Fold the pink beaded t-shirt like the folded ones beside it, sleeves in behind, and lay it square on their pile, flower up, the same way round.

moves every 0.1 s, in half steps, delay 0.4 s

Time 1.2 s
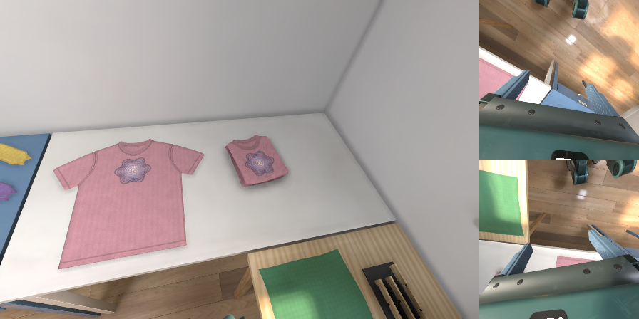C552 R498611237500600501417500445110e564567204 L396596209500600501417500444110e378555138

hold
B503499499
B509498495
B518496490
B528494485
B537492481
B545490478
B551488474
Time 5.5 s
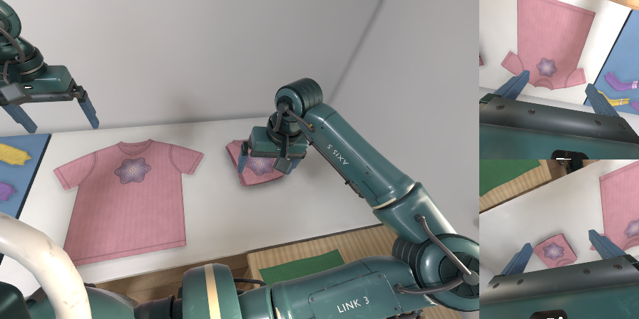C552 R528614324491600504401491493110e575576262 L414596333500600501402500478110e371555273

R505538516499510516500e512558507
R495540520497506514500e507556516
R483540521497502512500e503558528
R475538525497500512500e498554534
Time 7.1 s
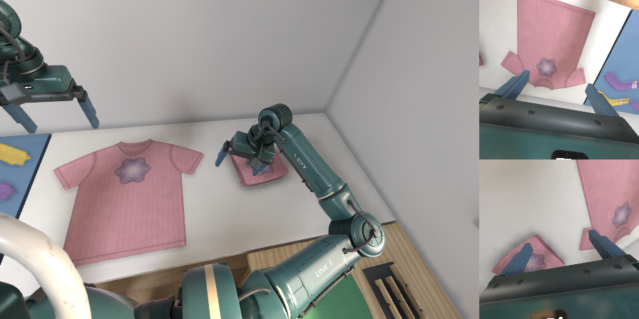C552 R509638342468595502405468496110e572611286 L414596333500600501402500478110e371555273

R471488517511494485500e473466527
R477488515509494484500e475466523
R481486513509496486500e479470517
R485488511509498488500e481472513
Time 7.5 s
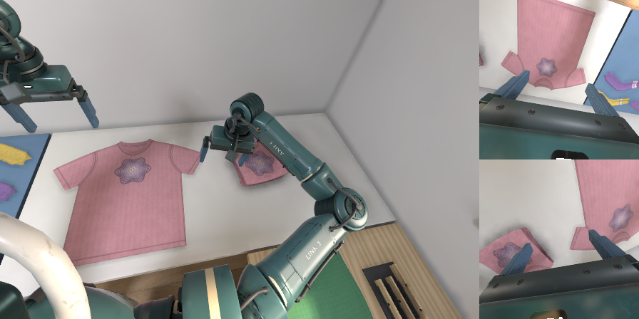C552 R498637347479598506403479487110e564606297 L414596333500600501402500478110e371555273

R489490509507498490500e483478511
R492492508506498492500e488482507
R496494506504498494500e492484504
R498496504
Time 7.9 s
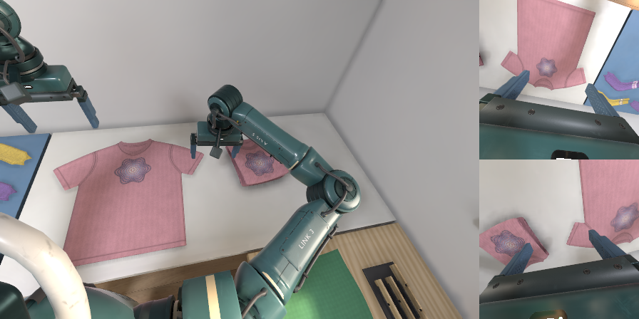C552 R493634350490599512402492482110e559599302 L414596333500600501402500478110e371555273

hold
R500500500500500498500
hold
hold
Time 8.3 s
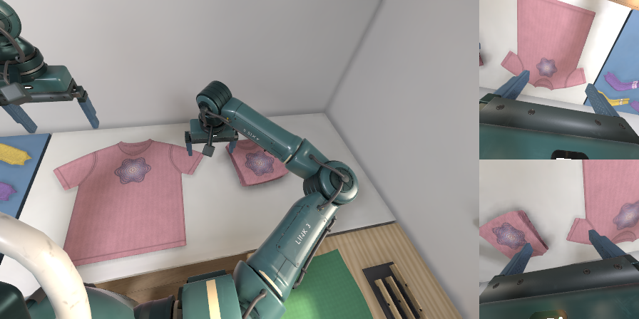C552 R491632352495599517402499480110e556594304 L414596333500600501402500478110e371555273

R488502505502500502460 L511508491500500500460
R477506513502500502460 L521518481500500500460
R471508517502500500460 L527524477500500500460
R469508518502500500460 L531528476500500500460
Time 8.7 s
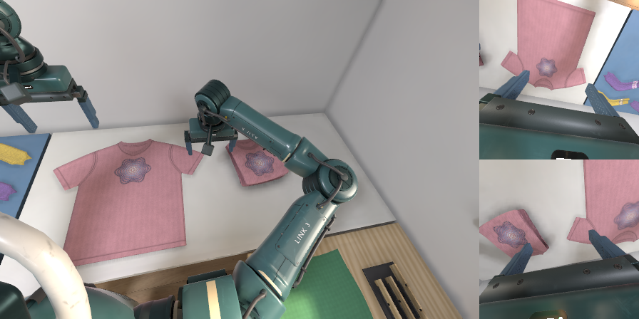C552 R491632353497599517402500480110e555594304 L414596333500600501402500478110e371555273

R467510520504500500460 L534530472500500500464
R463512522504500500468 L536534470
R461514524504500500500 L536538470
R461514526504500502500 L538542470498502500500e510496501
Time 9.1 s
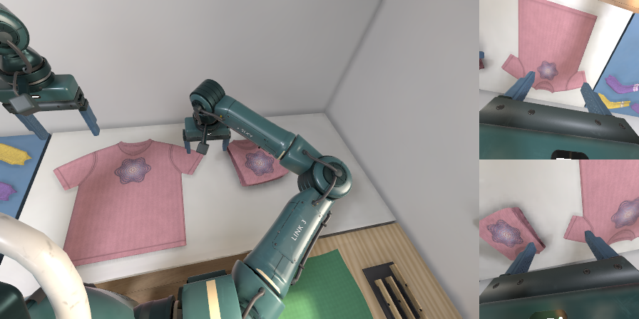C552 R487633355496598518402500480091e552594306 L418599330500600501402500478086e370555272

R459516526504500502500 L540544468
R459520526504500500500 L540546468
R456522528504500500500 L538550468
R456522528504500502500 L538552470
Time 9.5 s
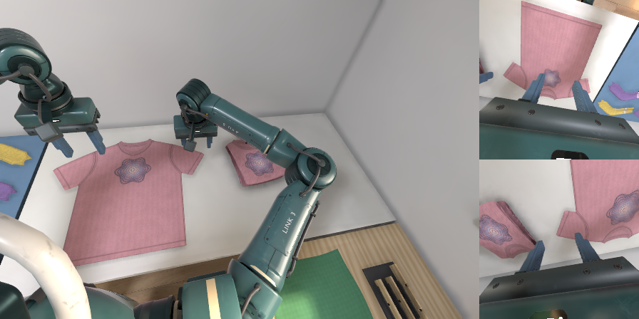C552 R478635360496598520402500480055e546594311 L426607323500600501402500478050e370555272

R456524528506500502500 L538552470
R459526526506500500500 L538554470e524502509
R459526526506500500500 L536556472500502500500e525502511
R461528526504500502500 L533556474e527506513
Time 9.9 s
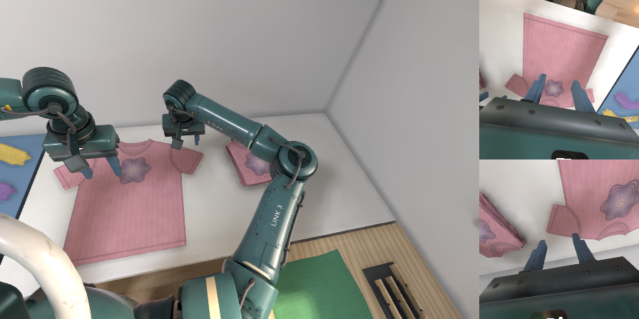C552 R469640365495597523402500480050e537595316 L434617316500600500402500479050e373555274

R460528528504500502500 L531556476
R463528526504500502500 L529556475
R465530524504500500500 L527558477
R467532522504500500500 L527558479
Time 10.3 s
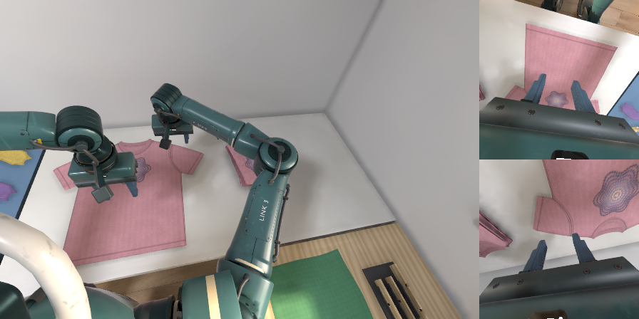C552 R461644371495596526402500480050e529597319 L442628310500600500402500479050e378555276

R467534522504500500500 L525556481e533514516
R469532520504500502500 L523554483e533512514
R473532519504500502500 L519554485e531516514
R477534519504500500500 L517552487e529518514
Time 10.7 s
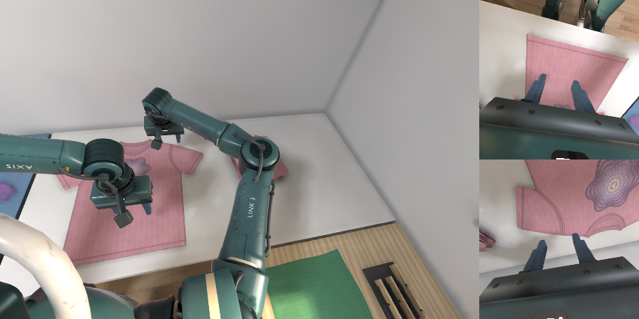C552 R451652377494596529402500479050e520601322 L449642304500600500402500480050e385558280

R477530517 L515548489e527518513
R479528513502500500500 L515544489e527516511
R481526513 L513540491e526516509
R485522511502500500500 L510534493e520514507
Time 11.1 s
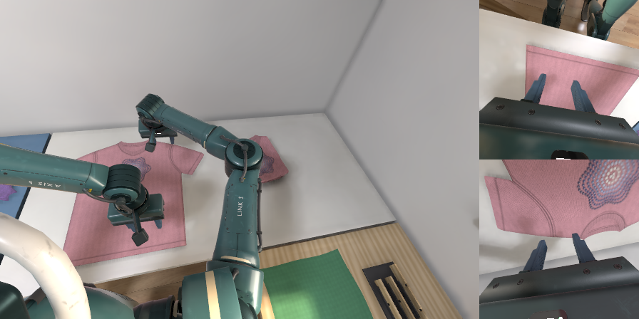C552 R445659382493595531402499479050e512604323 L454654300500600500402500480050e392561283

R492512506 L504520498
hold
R500500500
hold
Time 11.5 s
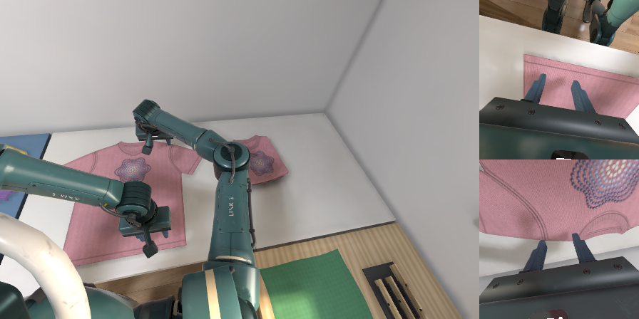C552 R440665385493594533402500479050e506608323 L457665298500600500402500480050e398565286

L500500500
R498504502 L500504500
R496508502500502502500 L502510500
R494512502 L502516500
R494514502 L502518498
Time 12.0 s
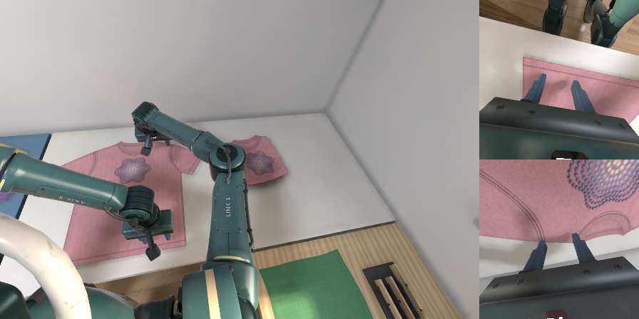C552 R439667386493594533402500479050e504609323 L458667298500600500402500480050e400567286

R494514502 L502516498
R496512502 L502512500e498514508
R498506502
L500502500
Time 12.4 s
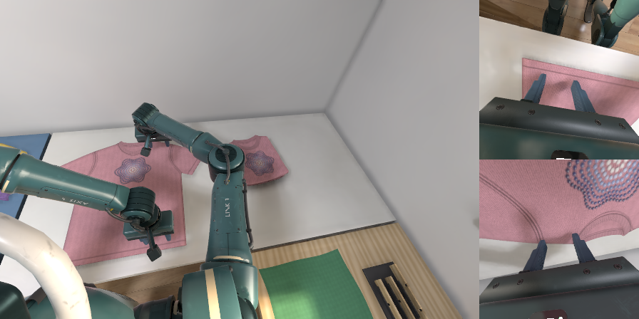C552 R438669386492594533402499480050e503610323 L458669298500600500402500480050e401568287

hold
hold
R500500500
R500504500 L500502500
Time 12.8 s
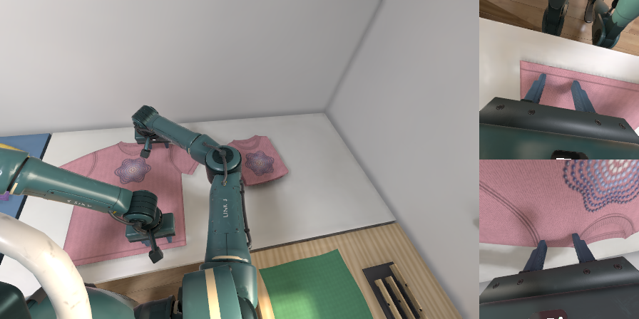C552 R437671386493594533402499480050e502611323 L459672297500600500402500480050e401570288

R500506500 L500504500
R500508500 L500506500
R500508500 L500506500
R500508500 L500506500
R500508500 L500504500
R500508500 L500506500
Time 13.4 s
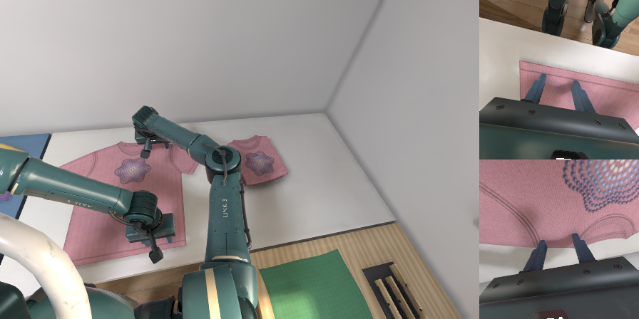C552 R437672386492594533402499480050e502612323 L459672297500600500402500480050e401570288

R500508500
R500510500
R500510500500500500500
hold
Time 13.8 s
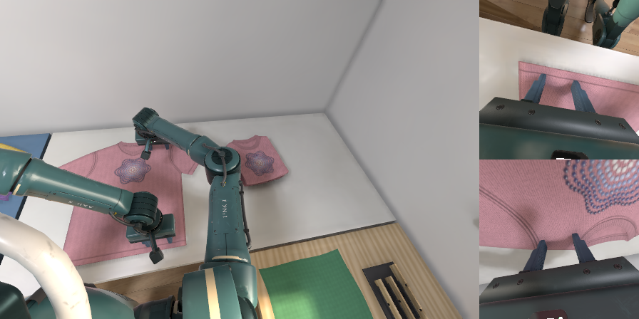C552 R437673386492594533402499480050e501612323 L459673297500600500402500480050e401571289

hold
hold
R500510500500500500490 L500504500498500500490
R500510500500500500490 L500504500498500500490
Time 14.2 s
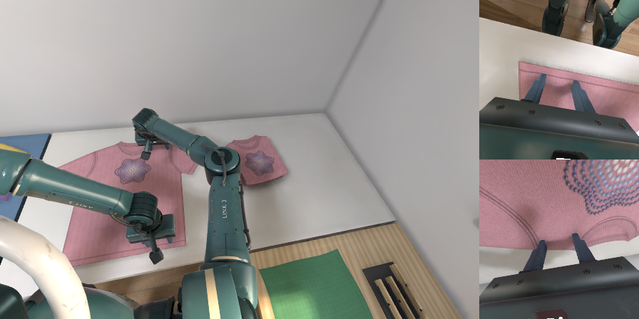C552 R437673386493594534402500480051e501612323 L459673297500600500402500480050e401571289

R500510500498500500490 L500506500500500500490
R502510500498500500490 L498506500500500500490
R500510500498500502490 L498504500500502502490
R500510500500500502490 L498506500498502502490
R500510500500500500490 L500506500498500500490
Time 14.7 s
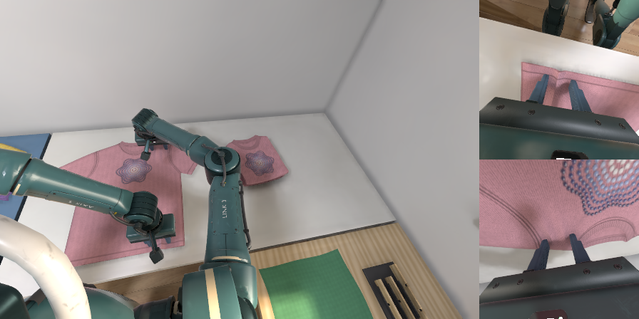C552 R437673386493594534402500480037e501612323 L459673298500600500402500479040e401571289

R500510500498500500490 L498506500500500500490
R500510500498500500491 L498506500500500500492
R502510500500500500494 L500506500500500500494
hold
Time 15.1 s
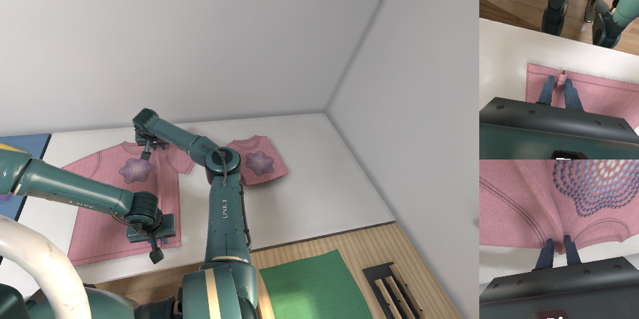C552 R437673386492594534402499480022e502612323 L459673298500600500402500480021e401571289

hold
hold
L498504500
R502510500498500500490
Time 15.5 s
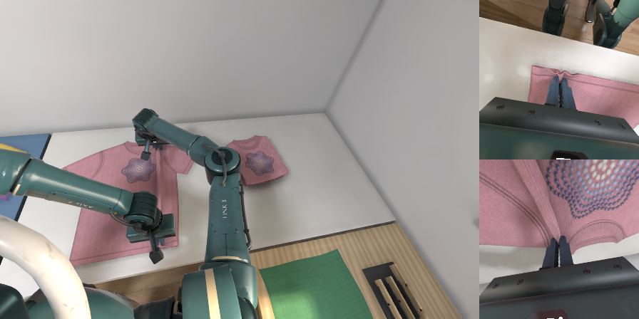C552 R437673386492594535402499480005e502612323 L459673298501600500402501480004e401571289

L498506500
hold
hold
hold
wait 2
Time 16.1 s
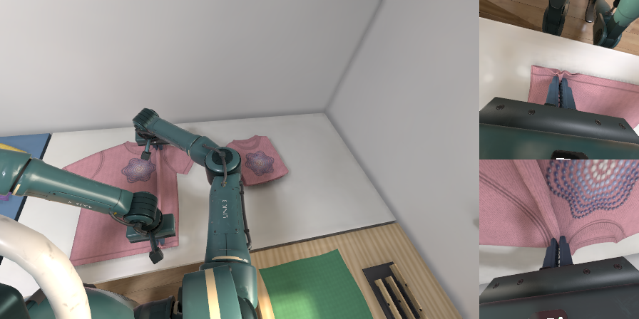C552 R437673386492594534402499480004e502612323 L459673298501600500402501480004e401571289

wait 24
L498508500
hold
R500512500 L498506500
hold
hold
R502510500
hold
hold
hold
hold
hold
hold
hold
hold
hold
hold
hold
hold
hold
R498504498 L496498498498500504500
R496496498496500500500 L494490498
R494486498 L494482500498500502500
R492478498500500504500 L492478498498500504500
R488476497500500506500 L490478497
R488476499 L488478497500500502500
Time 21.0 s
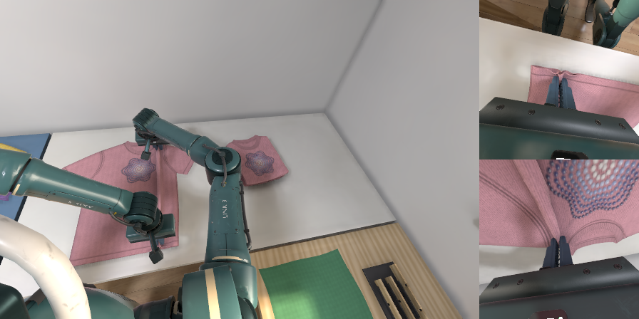C552 R437673386492594534402499480004e502612323 L458673297499600500402499480004e401571289

R484476497500500504500 L484476497500500504500
R480476495500500506500 L482476495
R478476497498500506500 L480476495500500504500
R476474497498500506500 L476474495498500504500
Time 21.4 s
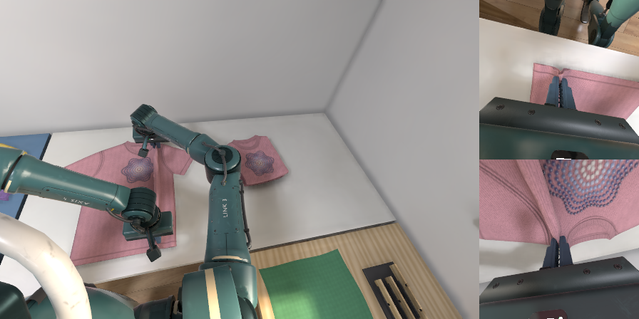C552 R435669386490594533402497480004e501611323 L457669297497600499402497480004e399569288

R476474495500500508500 L474474495498500504500
R476474495500500508500 L474474495500500504500
R474474495498500506500 L476474495500500504500e483478485
R474472495498500506500 L476472495498500504500e483478483
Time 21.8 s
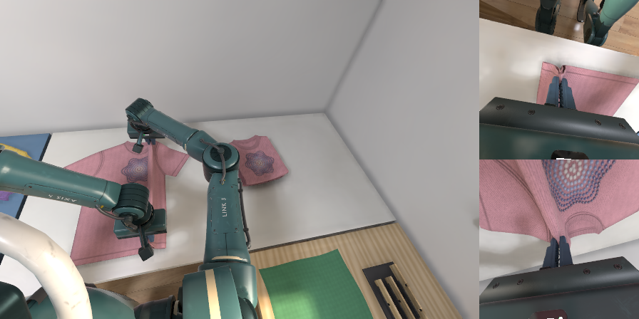C552 R431664385487594532402493480004e500609323 L453663296495600499402495480004e395565286

R474472495500500508500 L474472493498500506500e479482485
R474472497500500508500 L474472495e479484485
R474472495500500508500 L474472495500500504500e477484485
R474472495498500508500 L474472493498500504500
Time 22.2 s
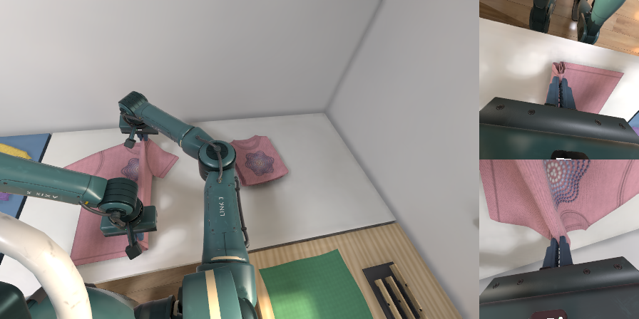C552 R427659384482593531403488480004e497606323 L448658295492600498402492480004e390561283

R474472495498500508500 L474472495498500506500
R472472495500500506500 L474474495
R472474495500500506500 L474474493500500504500
R474474497500500508500 L474474495500500504500
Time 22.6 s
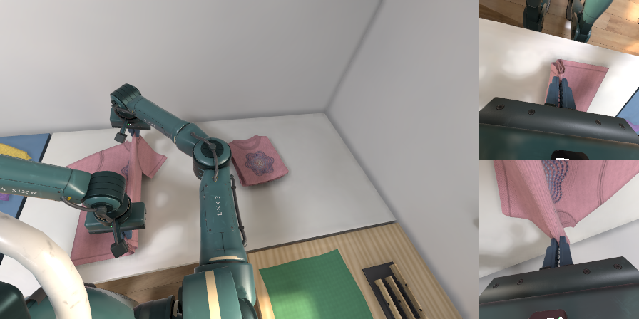C552 R420652383477593530404482481004e494604323 L442651294489599497403489480004e386557279

R476476497500500508500 L476476495498500504500
R476476497498500506500 L476476495498500506500
R476476495498500506500 L476478495
R476478495500500506500 L478478495500500504500
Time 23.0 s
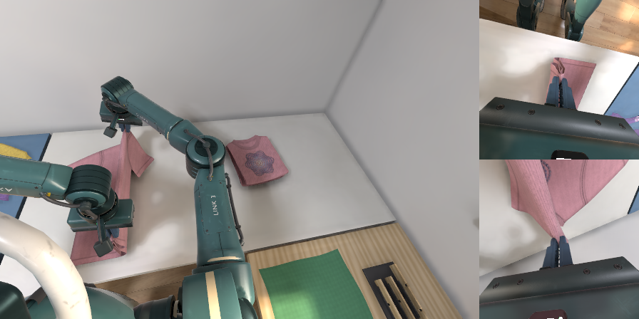C552 R414646382472592529405477481004e491602322 L436645292486599497403485480004e380555276

R478480497500500506500 L478480495e487488481
R480480495500500506500 L480482495500500502500
R482482495500500506500 L482482495498500504500
R482484497 L482484497
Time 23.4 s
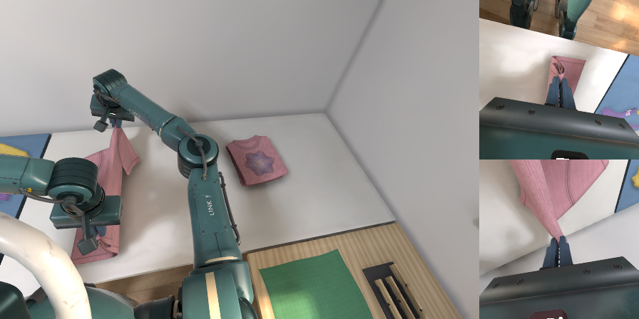C552 R409640381468591528406472481004e487600321 L430640291483598496404482480004e376553273

R484486499500500504500 L484486497500500502500
R486488497500500504500 L486488495500498502500
R492492500 L494492498
hold
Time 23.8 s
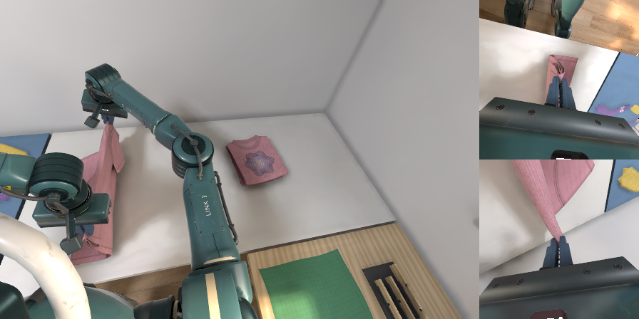C552 R404636380464589527407468481004e484598320 L426635290480598495404480481004e372551269

hold
hold
hold
hold
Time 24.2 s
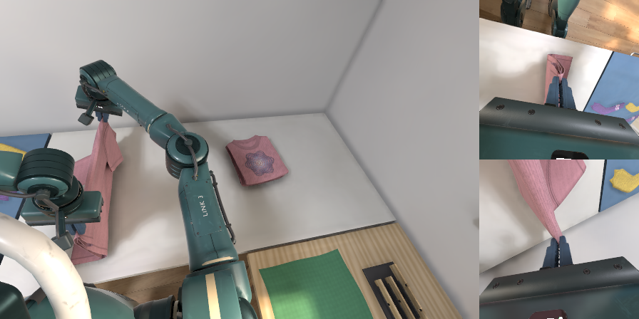C552 R402633379462589527408466481004e481597319 L423633290479598495404479480004e370550267

hold
hold
hold
hold
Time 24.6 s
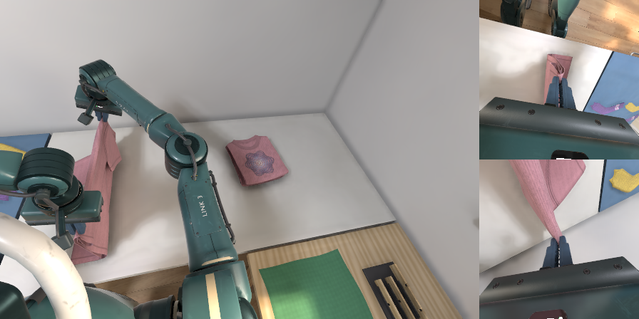C552 R402633379462589527408466481004e481597319 L423633290479598495404479480004e370550267

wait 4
R504498500500500502500 L504502500500502500500
R508496502 L510504503502502500500
R512502505498500504500 L514506503
R512508503 L514508503500500502500
R514510503500500502500 L514512503
R514510503500500502500 L514512503500500502500
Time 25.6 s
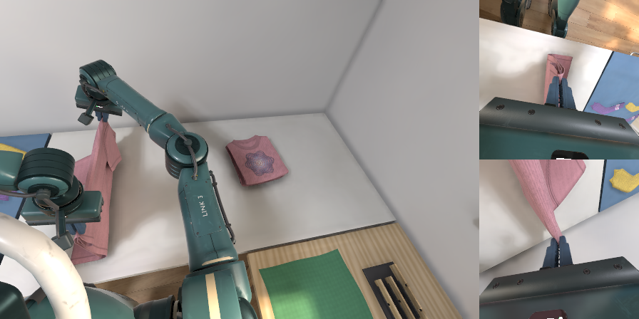C552 R402633379462588527408466481004e482597319 L423633290479598495404479480004e370550268

R516514503500500504500 L514512503500500502500
R514516503 L516514503e526500509
R516514505500500502500 L516516503500500502500
R516514505500500502500 L514514503
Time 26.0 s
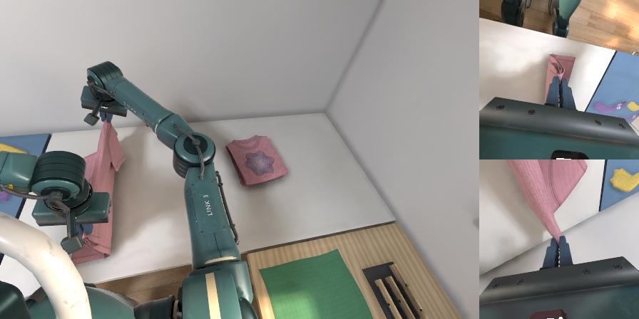C552 R404634380460588526409464481004e486599320 L427635290478597496404478481004e374551270

R518516505500500504500 L516516503498500502500
R516518503498500504500 L518518503498500504500
R518518503498500504500 L518518503
R518518503500500504500 L516518505500500502500
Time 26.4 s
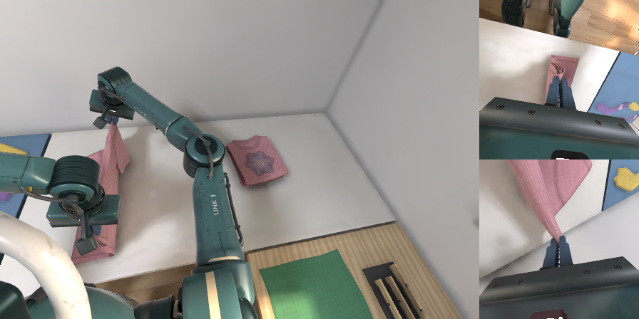C552 R408637381458587526409462481004e491601322 L430638291476597496405476481004e379551272

R518518505500500504500 L518520505500500502500
R518520505500500504500 L518520503500500502500
R518520503500500504500 L518518503500500502500
R520520505500500504500 L518520503500500504500
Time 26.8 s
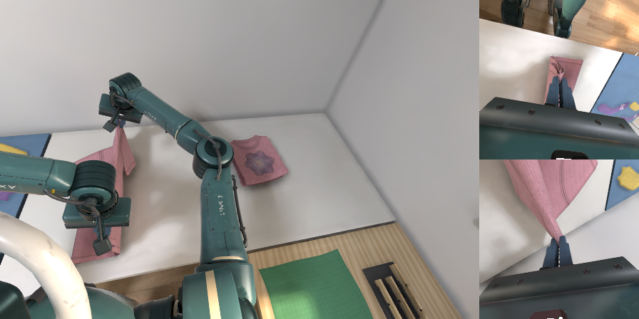C552 R412641381456586525410460482004e496604323 L434641292474597495405474481004e385553275

R520520505 L520520505
R520520505498500504500 L520520505500500502500
R518522503498500504500 L518520503500500502500e532510508
R518520505500500504500 L518522503498500504500
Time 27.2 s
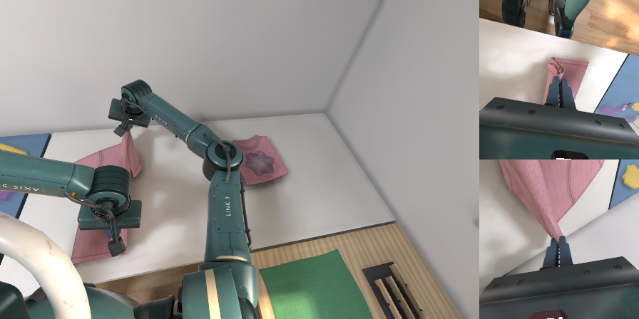C552 R416646382454585525411457482004e501607323 L437646293473596495406472481004e390555278

R518520505500500504500 L520522503
R520522505500500504500 L520522503500500502500
R520520503500500504500 L520520505500500502500
R520518503500500504500 L520520503500500504500
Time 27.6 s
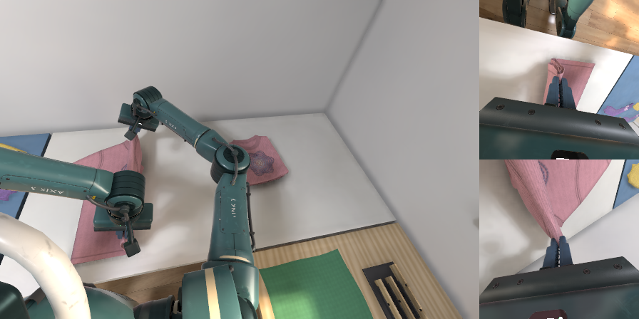C552 R420650383451584524413455482004e506610323 L442650294470595494407470481004e397558281

R518520503498500504500 L520520503e521524513
R520520505498500504500 L520518503500500502500e513534519
R520518505500500504500 L520518505500502502500e511534519
R520518505500500504500 L520518505500502502500e515530515
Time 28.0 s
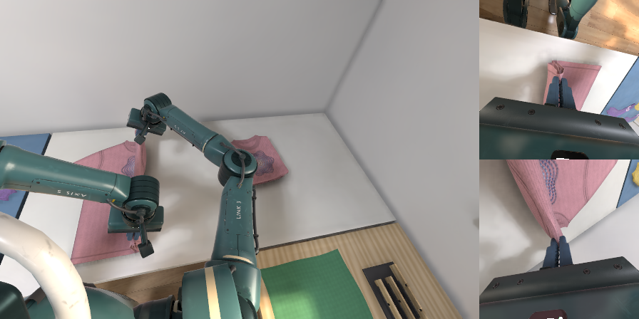C552 R423654384449583524414452482004e511614323 L445655294469595494407468481004e403562283

R522516505500500504500 L520516503500500504500e517530513
R520518505500500504500 L520516503e517530513
R520516505500500504500 L520516505500500502500e515528511
R518514503 L518516503498500502500e515530511
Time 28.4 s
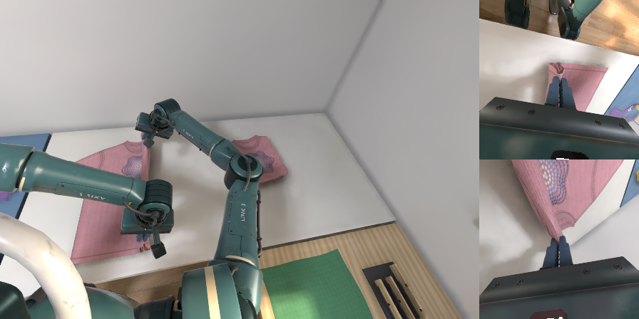C552 R428659385447581523415450482004e515617322 L450659295466594493408466482004e407568286

R516516503500500504500 L518516503498500502500e516528509
R516516505 L518516503500500502500e516530509
R516514503498502504500 L516516503e512530509
R516514503 L516514503500500502500e507534510
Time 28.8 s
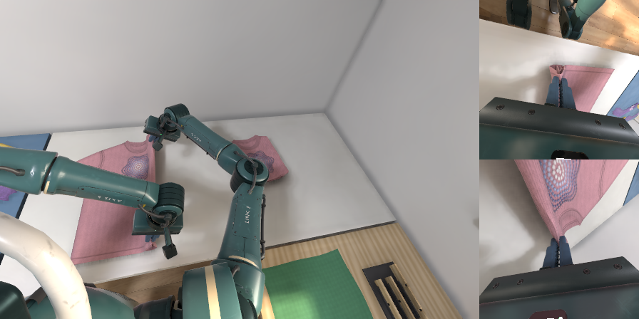C552 R432662386445580523417447482004e519620321 L454663296464593493409464482004e410575289

R516512503500500502500 L516512503e505540512
R516510505 L516510503500500502500e499548514
R514508503500500504500 L514508503500500502500e497560516
R512508503 L512508503e497560514
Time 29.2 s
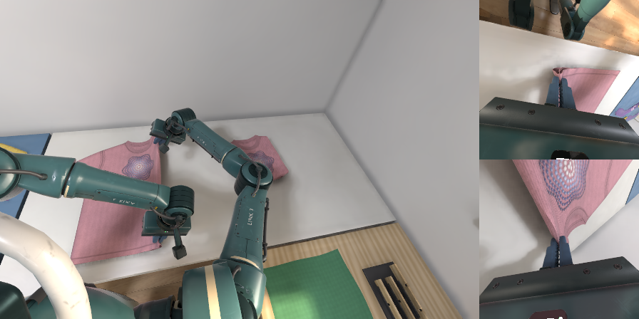C552 R436666387442579523418445483004e522622320 L459667297463592492409462482004e413581291

R512508503500500502500 L512508503500500502500e497558510
R512506505 L512506503e502554506
Le504530502
L502502500
